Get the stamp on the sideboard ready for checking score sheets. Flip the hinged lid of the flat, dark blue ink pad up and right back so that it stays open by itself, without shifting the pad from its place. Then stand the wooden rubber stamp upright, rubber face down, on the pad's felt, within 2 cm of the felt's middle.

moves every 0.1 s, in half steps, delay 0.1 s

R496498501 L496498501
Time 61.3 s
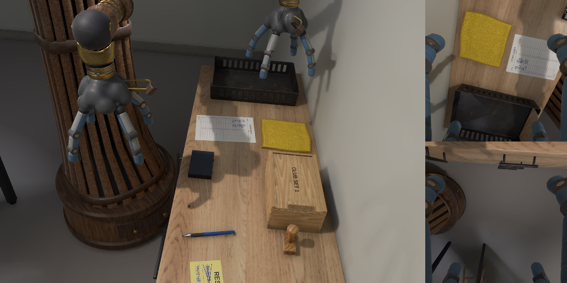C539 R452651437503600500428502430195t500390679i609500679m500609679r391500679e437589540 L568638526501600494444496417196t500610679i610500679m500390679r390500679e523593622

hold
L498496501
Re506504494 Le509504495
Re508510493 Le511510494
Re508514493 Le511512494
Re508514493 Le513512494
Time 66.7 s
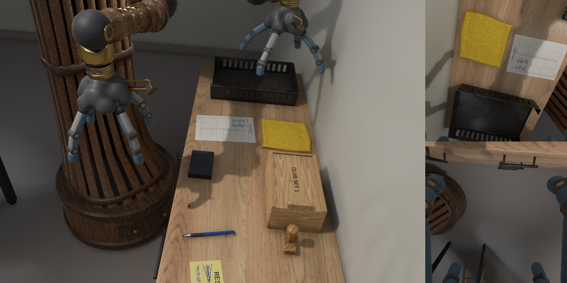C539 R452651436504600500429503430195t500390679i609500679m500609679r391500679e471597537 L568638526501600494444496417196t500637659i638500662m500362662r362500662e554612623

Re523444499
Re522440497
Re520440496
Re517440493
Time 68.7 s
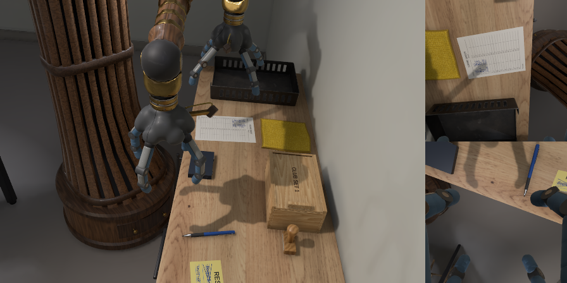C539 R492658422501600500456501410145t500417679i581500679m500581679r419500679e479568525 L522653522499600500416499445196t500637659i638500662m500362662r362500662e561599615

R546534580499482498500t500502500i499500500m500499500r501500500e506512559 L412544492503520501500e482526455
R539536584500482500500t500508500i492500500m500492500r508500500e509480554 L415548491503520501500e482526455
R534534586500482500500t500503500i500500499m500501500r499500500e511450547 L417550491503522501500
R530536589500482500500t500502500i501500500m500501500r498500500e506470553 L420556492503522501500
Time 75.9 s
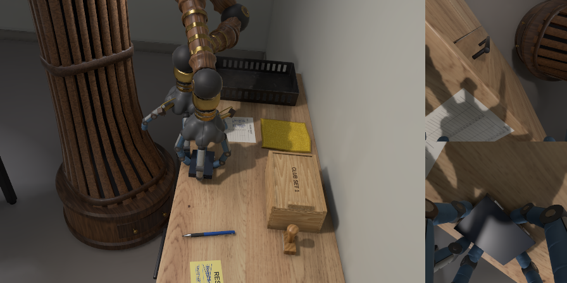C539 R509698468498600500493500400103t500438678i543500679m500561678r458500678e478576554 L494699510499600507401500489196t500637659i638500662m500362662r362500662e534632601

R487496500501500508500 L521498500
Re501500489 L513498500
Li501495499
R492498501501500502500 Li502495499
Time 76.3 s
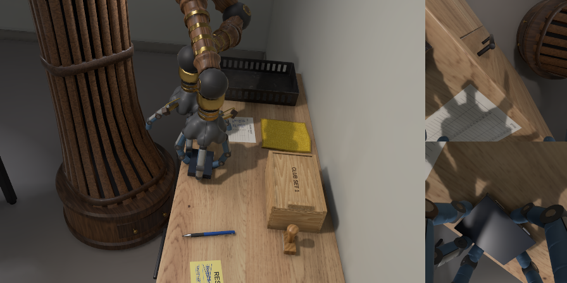C539 R508697468493600501493500400103t500438678i543500679m500561678r459500678e478577553 L497699510499600506400500492196t500637659i637506662m500362662r362500662e535631602

R491498499 L504500499i502494499
Li503493499
L508502499499492498500i503493499
R490498501 L521508500495492491500i503492498
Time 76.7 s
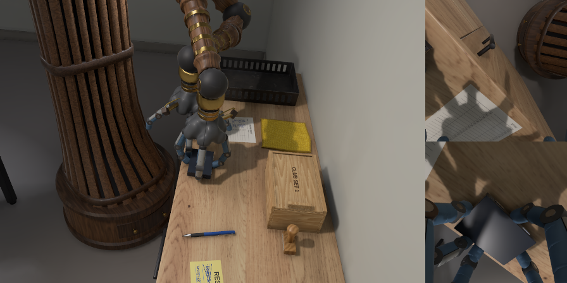C539 R508697468493600501493500400103t500438678i543500679m500561678r459500678e478577553 L497699510499600506400500493196t500637659i637506662m500362662r362500662e535631603

R488498502501498504500r530500486 L532510500494492489500i503491498e510494512
R484496501500498506500 L537506499498490492500i503488497e513492507
R481496500501500508500 L541502496i504486497
R481496500502500512500 L535502497i505482497
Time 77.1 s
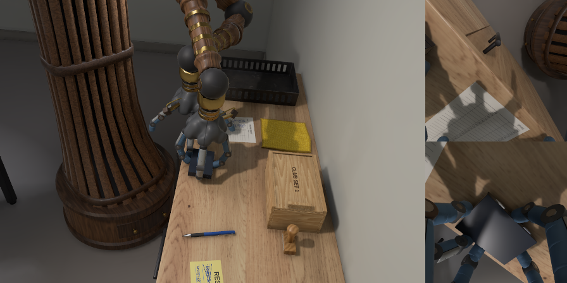C539 R508697468491600500493500400103t500438678i546501679m502561678r461500678e478577553 L501701510504600501400504496196t500637659i636513662m500362662r362500662e538630605

R481496500503498516500 L530502497i506479497
R483496499502498520500 Li507478496
R483496499502498525500 L522498497501478497500i508476494
R485498500502498527500 L520496498i509475493
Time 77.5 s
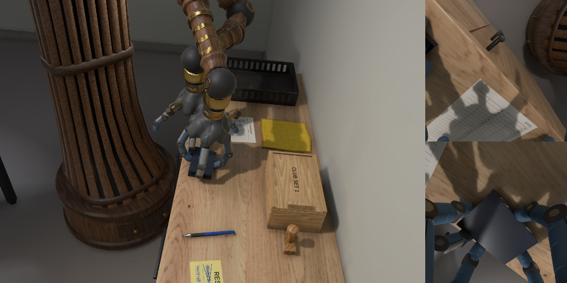C539 R509695468482598501492500400104t500438678i549503680m502562678r464498677e478580550 L503701510504600502400504499196t500637659i634513664m500362662r362500662e538629605

R484498501503498522500 Li510474492
R481502500502496514500 Li510473492
Li511473491
R477504501 Li511473491
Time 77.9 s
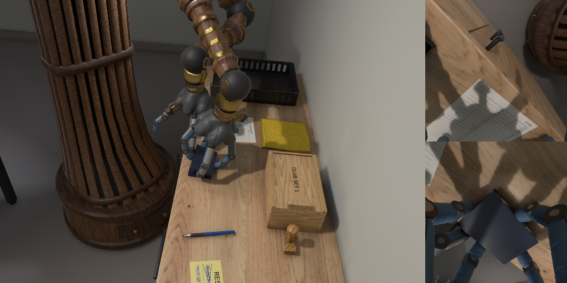C539 R509694468472596502493500400104t500438678i549503679m502562678r464498677e477581546 L503701510504600502400504500196t500637659i635510663m500362662r362500662e538629605

Li511472490
R482504502 L505496496i511472490
R492504501502498508500 L465496501i511471489
R500502500 L436498504i511472488e465528488
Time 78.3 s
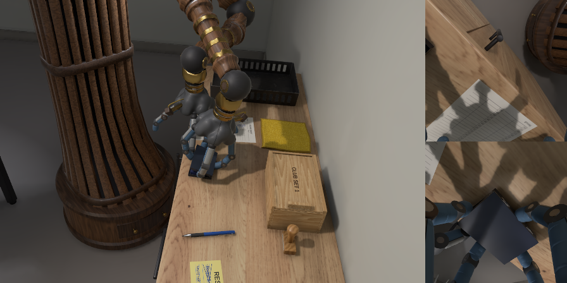C539 R509694468472596502493500400104t500438678i549503679m502562678r465498677e477582545 L501701510504600503400504500196t500637659i637501663m500362662r362500662e537630604

R501502502501498510500 L436498504499476498500i510480488e467526488
R503500501502498512500 L449496504500478500500i507489491e472522492
R502498499502500512500i465497485m501467490r527502486 L462490506500482500500i503506499
R500496500500500513500 L477484505498484501500i499516503
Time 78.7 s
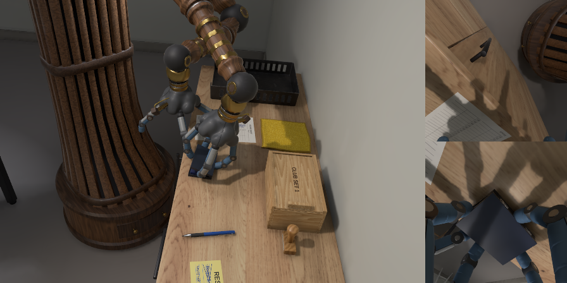C539 R510694468465594503493501400104t500438678i547503679m500562678r462498677e476584540 L489701511505600503401505488196t500637659i641477657m500362662r362500662e531634602

R500496500499500511500 L487480506497486499500i497519504
R498496501501500508500 L497482505497488497500
R498496501501500508500 L507492502496488493500i499510501
L513500502497490490500i501506500
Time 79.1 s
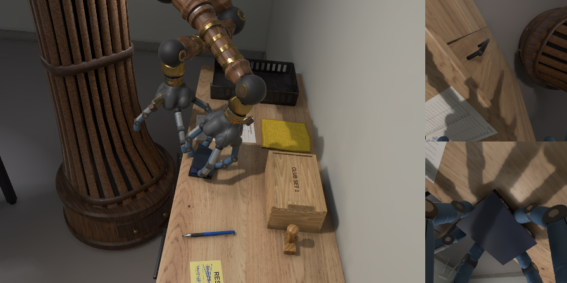C539 R511693468459591503493500400104t500438678i547503679m500562678r463498677e476585537 L487697512506600501402506479196t500637659i638494662m500362662r362500662e530636603

L517504501498492492500
L519502500499494496500i500501500
L515502501
L509502501
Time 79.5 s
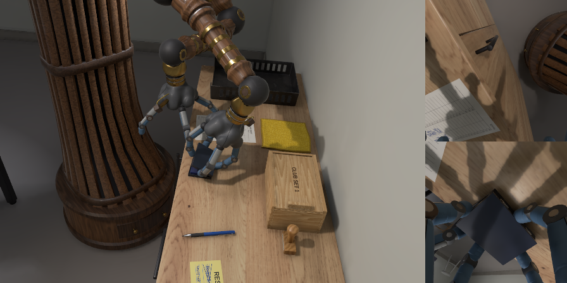C539 R511693468457590503493500400104t500438678i547503679m500562678r463498677e476586535 L491698512510599500404510472196t500637659i639500662m500362662r362500662e530636605

Ri466496486m502467490r528503486 L502502499500500500500
hold
hold
Rt500519496i470497489m502471493r524502489
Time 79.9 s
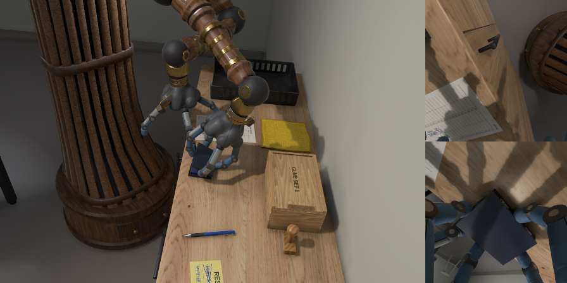C539 R511693468457590503493500400104t500438678i547503679m500562678r463498677e476586535 L492698512510599500405510472196t500637659i638500662m500362662r362500662e530636605

Rt500508498i487499496m501488498r510501496
R498498501t500499500i500500501m499500500r499500500 L498498501
Rt500499500i501500500m500501500
Rt500499500i502500500m500502500r499500500
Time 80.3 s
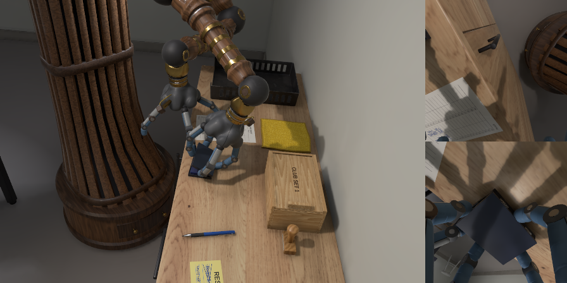C539 R511693468457590503493500400107t500436678i548503680m500563679r461498677e476586535 L492698512510599500405510472196t500637659i638500662m500362662r362500662e530636605

Rt500498500i503500500m501502500r499500500
Rt500496500i506500500m500504500r496500500
Rt500492500i516498500m500507500r483501501
Rt500494500i523497499m500505500r477502500
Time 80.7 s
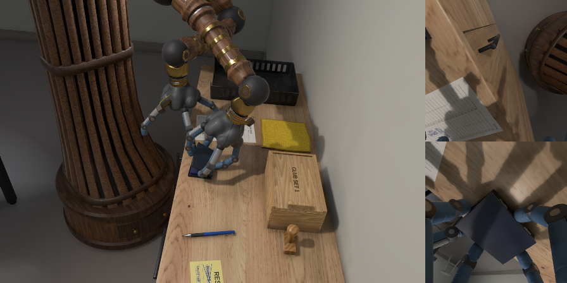C539 R511693468457590503493500400113t500433678i549503679m500566679r458498678e476586535 L492698512510599500404510472196t500637659i638500662m500362662r362500662e530636605

Rt500498500i525497499m500502500r479502501
Rt500502500i524497500m500498500
Rt500504500i522498500m500497500
Rt500504500i521498501m500496500 L500498500
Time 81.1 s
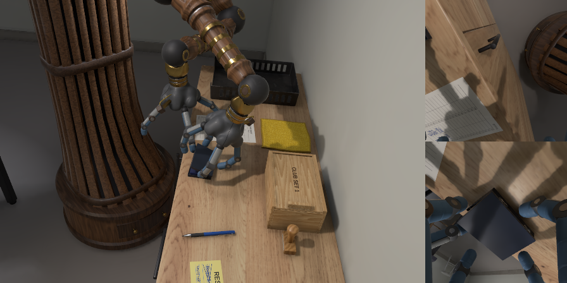C539 R511692468457590503493500400119t500430678i561500676m500569679r435500679e476585536 L492698512510599500404510472196t500637659i638500662m500362662r362500662e530636605

R499502503i520498502
R499502503i520499502 L500496500
R504490501i519499503 L500496500
R511478501i519499503 L500494500
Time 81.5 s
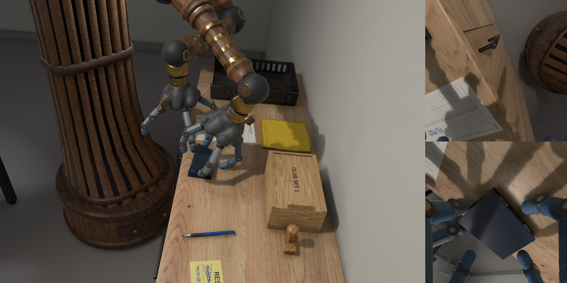C539 R511692468458591503493500400113t500433678i566499677m500566679r434500679e476585536 L493698512510599500404510472196t500637659i638500662m500362662r362500662e530636605

R509480501
R501490502i503500501
R496496501501500502500i488501500
Ri484501499
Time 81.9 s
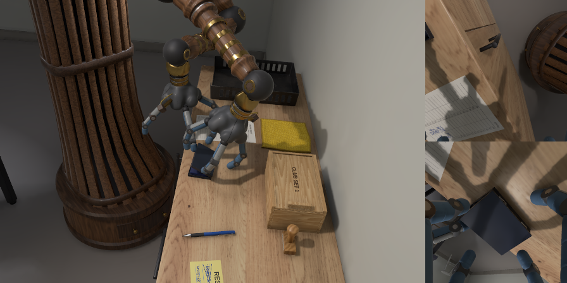C539 R513689468457590503493500400113t500433678i582499680m500566679r434500679e476584535 L493697512510599500404510472196t500637659i638500662m500362662r362500662e531636605

Ri486501499
hold
R496496499t500501500i499501500m500498500r502500500e500494487 L500498500
R500472494503506489500t500507500i495500500m500493500r507500500 L499492498500496500500e505494494
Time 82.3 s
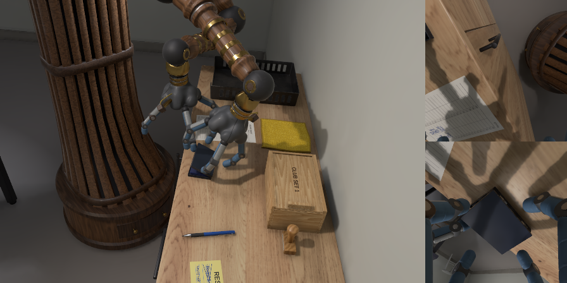C539 R513689468456590503493500400113t500433678i567500679m500566679r434500679e476583535 L493697512510599500404510472196t500637659i638500662m500362662r362500662e531636605

R508440487503514476500t500512500i490500500m500488500r512500500 L501482496499492498500
R515418474504518472500t500511500i488500500m500488500r512500500 L506474492499490498500
R517416461505518471500t500511500i488500500m500488500r512500500 L512474490499488498500
R520420445505518469500t500511500i488500500m500488500r512500500e509430463 L517476486499486498500
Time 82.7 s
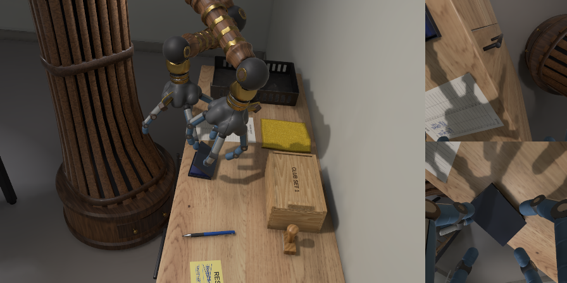C539 R516676464473596509483505401090t500445679i558500679m500555679r446500679e480569538 L494693511511599500406510466196t500637659i638500662m500362662r362500662e531635603

R524428438505518469500t500511500i488500500m500490500r510500500e506434446 L524478484499482498500
R527432433505516471500t500504500i490500500m500495500r505500500 L530484482499480498500
R526438429505516471500t500504500i495500500m500497500r503500500 L532490481499482498500
R527442426505518469500t500501500i498500499m500497499r503500499 L538494486501486502500e508490493
